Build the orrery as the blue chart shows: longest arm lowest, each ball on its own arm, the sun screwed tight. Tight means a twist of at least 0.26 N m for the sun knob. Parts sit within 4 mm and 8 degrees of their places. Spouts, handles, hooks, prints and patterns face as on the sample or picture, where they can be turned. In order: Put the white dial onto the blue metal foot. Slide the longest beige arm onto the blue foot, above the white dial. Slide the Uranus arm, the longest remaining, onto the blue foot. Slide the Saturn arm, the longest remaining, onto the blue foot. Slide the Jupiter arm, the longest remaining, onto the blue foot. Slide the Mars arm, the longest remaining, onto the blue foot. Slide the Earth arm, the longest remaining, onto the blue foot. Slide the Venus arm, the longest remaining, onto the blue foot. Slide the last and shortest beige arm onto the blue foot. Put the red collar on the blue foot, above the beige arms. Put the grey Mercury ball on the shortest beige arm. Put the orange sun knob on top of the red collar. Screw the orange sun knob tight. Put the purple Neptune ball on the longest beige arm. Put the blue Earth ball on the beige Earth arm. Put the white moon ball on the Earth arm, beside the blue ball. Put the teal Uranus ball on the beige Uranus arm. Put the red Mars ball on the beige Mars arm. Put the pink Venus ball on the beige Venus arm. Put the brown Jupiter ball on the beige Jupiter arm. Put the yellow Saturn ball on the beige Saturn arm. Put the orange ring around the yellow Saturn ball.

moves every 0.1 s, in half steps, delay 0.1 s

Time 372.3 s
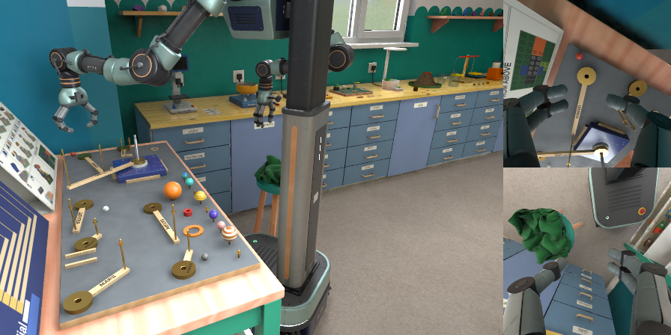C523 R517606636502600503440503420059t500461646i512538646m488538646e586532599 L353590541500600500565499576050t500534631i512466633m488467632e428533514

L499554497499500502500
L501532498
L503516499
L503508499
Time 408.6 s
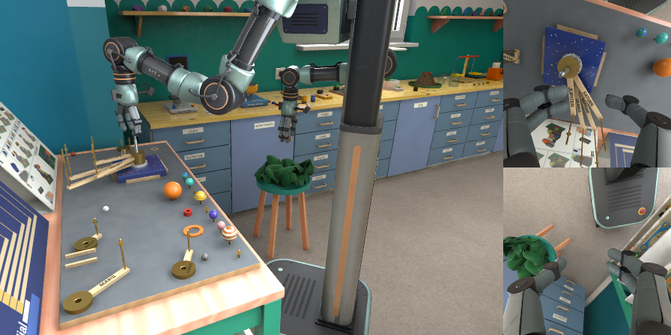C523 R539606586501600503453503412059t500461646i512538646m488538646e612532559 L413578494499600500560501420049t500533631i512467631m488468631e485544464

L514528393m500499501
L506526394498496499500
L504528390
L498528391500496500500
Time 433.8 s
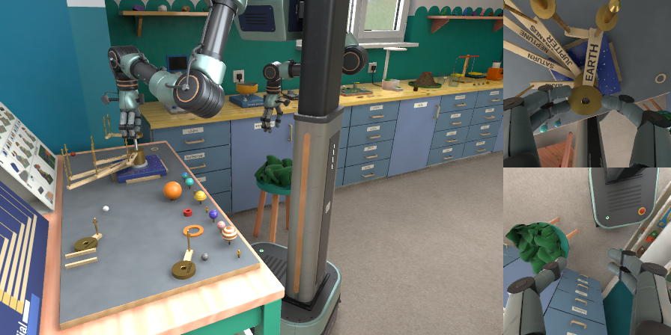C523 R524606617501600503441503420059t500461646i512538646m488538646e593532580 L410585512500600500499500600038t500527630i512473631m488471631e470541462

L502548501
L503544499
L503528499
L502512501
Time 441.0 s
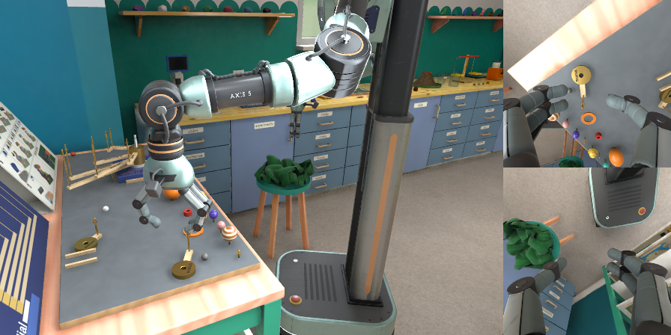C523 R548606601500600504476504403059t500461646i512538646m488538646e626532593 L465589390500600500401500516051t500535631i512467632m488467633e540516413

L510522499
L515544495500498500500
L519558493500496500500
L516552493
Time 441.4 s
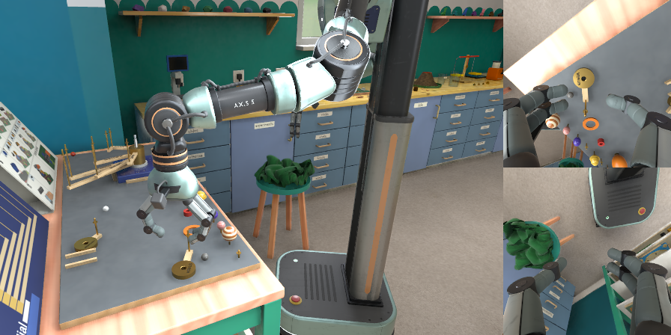C523 R548606601500600504476503403059t500461646i512538646m488538646e626532593 L467596389500600500401500515051t500535631i512467632m488467633e540518414

L512536496499498502500
L507518497
L504510500
hold
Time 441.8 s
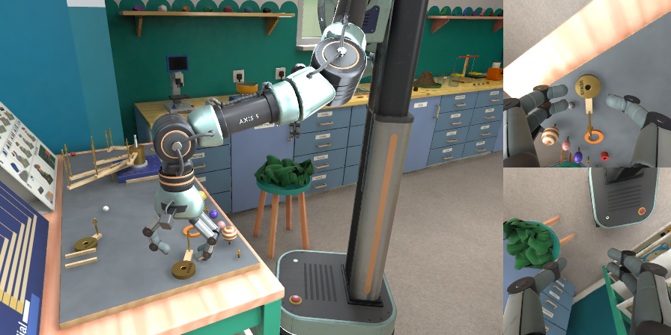C523 R548606601500600504476503403059t500461646i512538646m488538646e626532593 L469603388500600500401500514051t500535631i512467632m488467633e540521416

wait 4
L501496503
hold
hold
hold
L501504503500498500500
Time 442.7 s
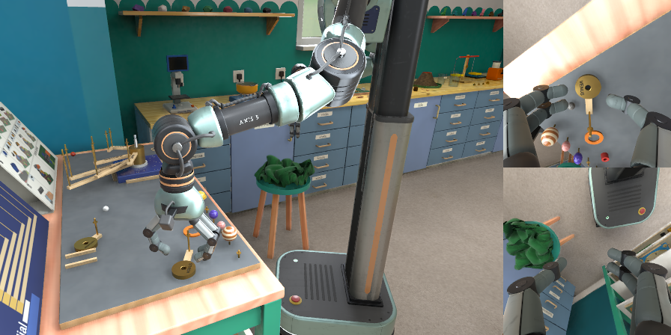C523 R548606601500600504476503403059t500461646i512538646m488538646e626532593 L469603388500600500401500514051t500535631i512467632m488467633e540521417

L500514504
L499526506500498500500
L497536505500498500500
L498534503
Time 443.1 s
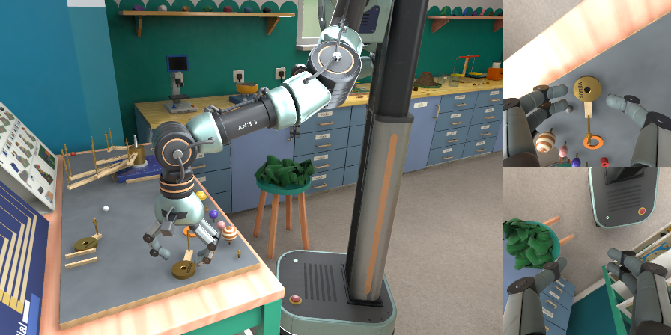C523 R548606601500600504476503403059t500461646i512538646m488538646e626532593 L468609389500600500401500513051t500535631i512467632m488467633e537524420

L500526504
L502518501
L503512502t500495498i500504498m500504498
L502506501t500487498i500512498m500512498
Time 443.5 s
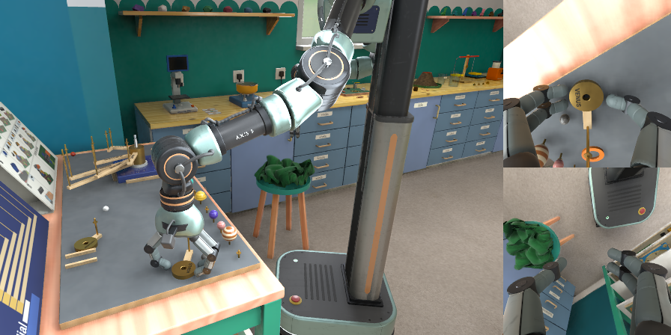C523 R548606601500600504476503403059t500461646i512538646m488538646e626532593 L468613389500600500401500512050t500534631i512467632m488467633e534525422

hold
L502500501t500504500i500500499m500502499
Lt500493497i500505498m500504498
Lt500486494i500509496m500508496
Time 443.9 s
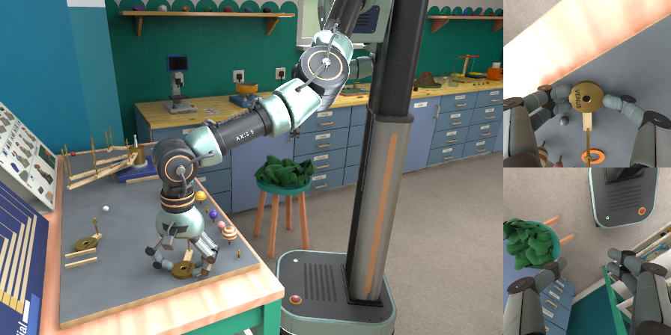C523 R548606601500600504476503403059t500461646i512538646m488538646e626532593 L468614389500600500401500512041t500530630i512472631m488473631e534525423

Lt500480491i500513495m500512495
Lt500482492
Lt500483492
hold
L501492503
L501484503
L498474508500504500500
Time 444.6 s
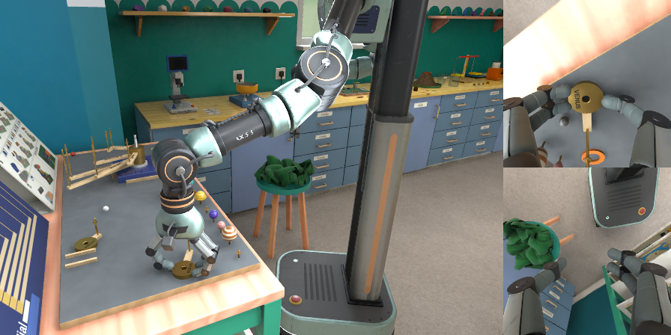C523 R548606601500600504476504403059t500461646i512538646m488538646e626532593 L468613389500600500401500512039t500528630i512472630m488472631e534525422

L496470518500510500500
L491468537500518500500
L488472547500524500500
L488480542500522500500
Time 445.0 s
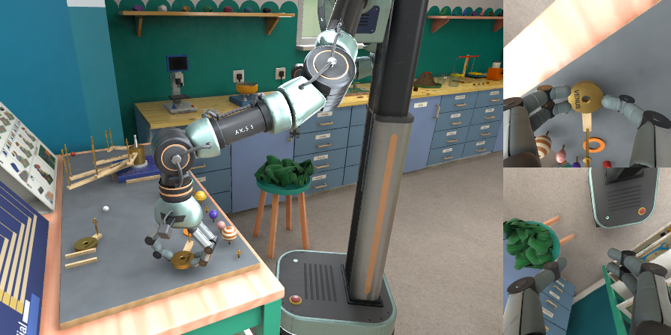C523 R548606601500600504476504403059t500461646i512538646m488538646e626532593 L467609393500600500402500519039t500528630i512472631m488472631e537525421

L490488531500516500500
L491490530500516500500
L489488538500520500500
L484484556500530500500
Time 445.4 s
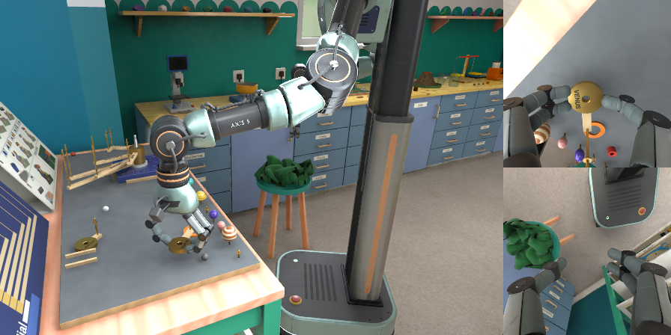C523 R548606601500600504476504403059t500461646i512538646m488538646e626532593 L465606400500600500405500532039t500528630i512472631m488472631e538526422

L477478575500540500500
L473474594502550501500
L469472601500554500500
L470472603500554500500
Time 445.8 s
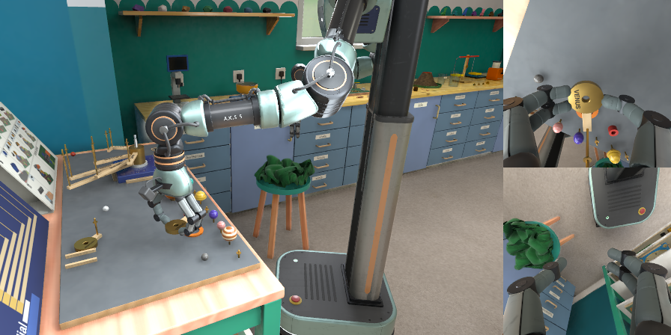C523 R548606601500600504476504403059t500461646i512538646m488538646e626532593 L460603414500600500418500557039t500528630i512472631m488472631e537530427

L469472601500554500500
L473476587500548500500
L481482570500538500500
L487486548502524501500
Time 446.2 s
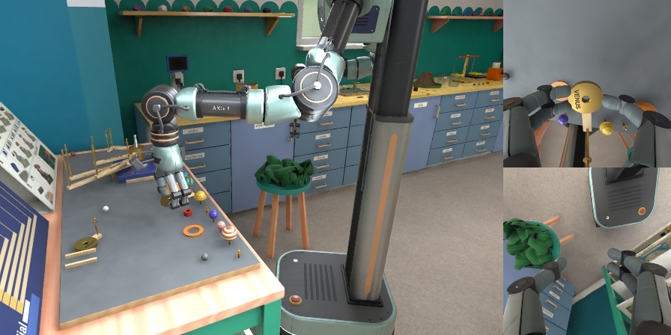C523 R548606601500600504476503403059t500461646i512538646m488538646e626532593 L453598435500600500447500585039t500528630i512472631m488472631e532537439

L493490531502514501500
L496494514500508500500
L501496505
hold
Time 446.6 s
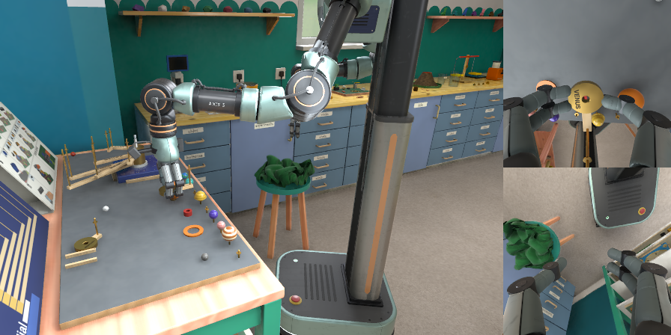C523 R548606601500600504476503403059t500461646i512538646m488538646e626532593 L451596441500600500455500589039t500528630i512472631m488472631e531538442

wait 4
L503498499
hold
hold
hold
B502503495
B508512482
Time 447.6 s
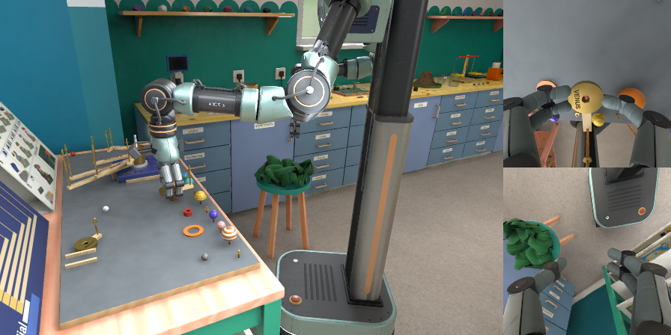C523 R548606601500600504476503403059t500461646i512538646m488538646e626532593 L452597440500600500455500589039t500528630i512472631m488472631e531538442

B516524463
B523534447
L493506493 B528539438
B528539439
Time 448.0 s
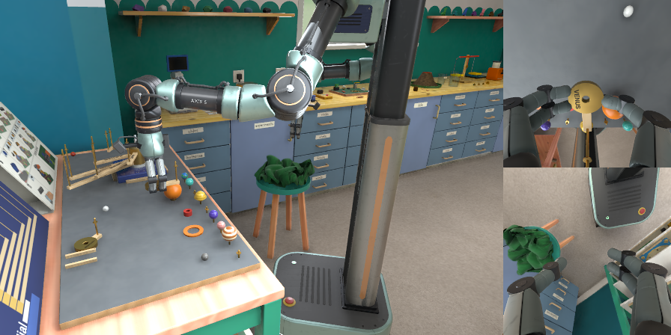C523 R549606598500600503467503406059t500461646i512538646m488538646e625532582 L438595446500600500464500593039t500528630i512472631m488472631e517538440

B524534447
B516523463
B507511481
hold
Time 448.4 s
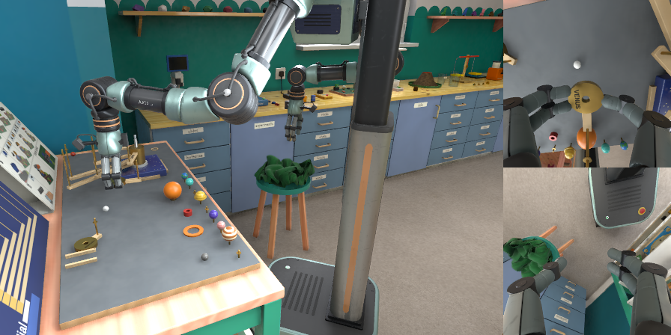C523 R545606588501600504453504412059t500461646i512538646m488538646e620532563 L413598455501600500478500597039t500528630i512472631m488472631e491538439

hold
hold
hold
hold
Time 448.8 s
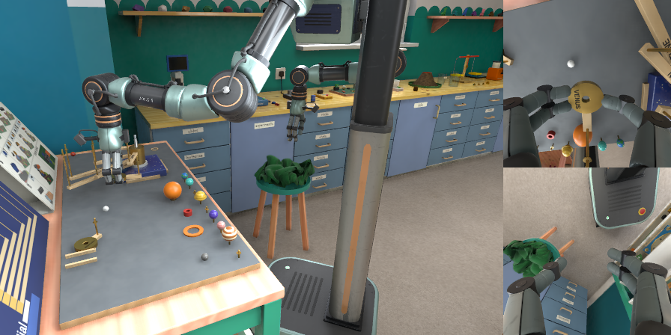C523 R547606589501600503453503412059t500461646i512538646m488538646e620532562 L414596457500600500479500598039t500528630i512472631m488472631e491538439

hold
hold
hold
L504484500
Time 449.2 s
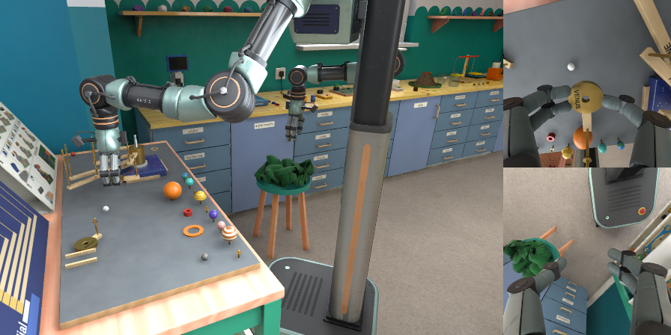C523 R546606589501600503453504412059t500461646i512538646m488538646e620532562 L413597457500600500479500598039t500528630i512472631m488472631e490538439

L502470501
L499444509500504500500
L500426519500510500500
L501422533499518502500
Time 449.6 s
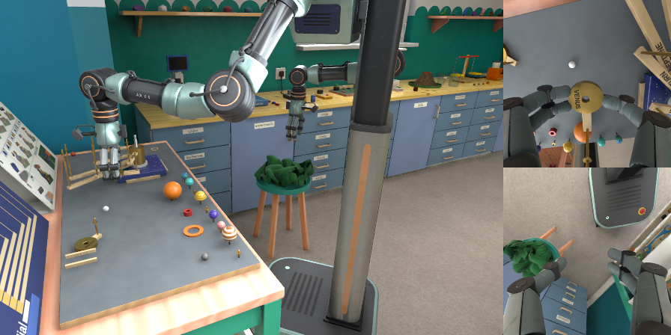C523 R546606589501600503453503412059t500461646i512538646m488538646e620532562 L413591457500600500479500598039t500528630i512472631m488472631e490537438

L501430545500522500500
L500452542500520500500
L501472533500518500500
L502482532500518500500
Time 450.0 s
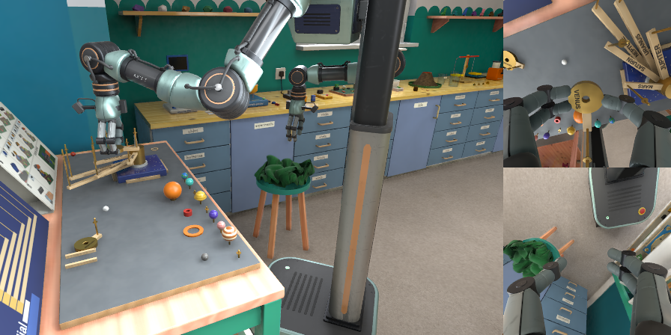C523 R546606589501600503453503412059t500461646i512538646m488538646e620532562 L413578465500600500493500600039t500528630i512472631m488472631e487536441

L500482535500518500500
L499480556500526500500
L498478576500538500500
L497484597500550500500
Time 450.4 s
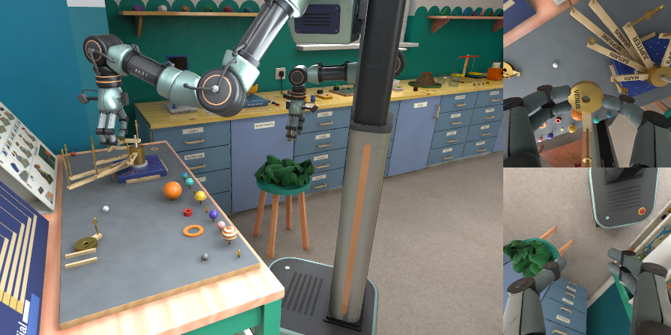C523 R546606589501600503453504412059t500461646i512538646m488538646e620532562 L412575473500600500507500600039t500528630i512472631m488472631e485538449

L497492608500556500500
L497504613500558500500
L496514610500556500500
L497518594500548500500
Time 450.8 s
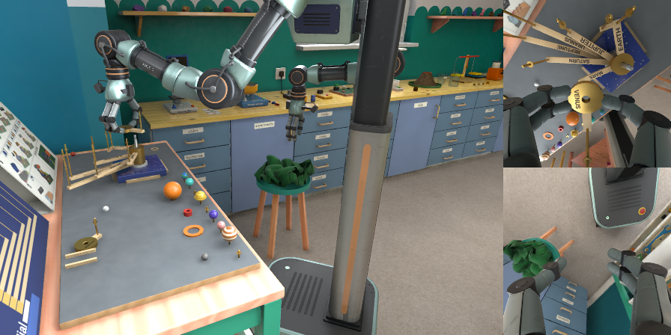C523 R546606589501600503453503412059t500461646i512538646m488538646e620532562 L411574497500600500548500588039t500528630i512472631m488472631e483537474

L499518574502540501500
L500514549502528501500
L501510529499516502500
L501506514
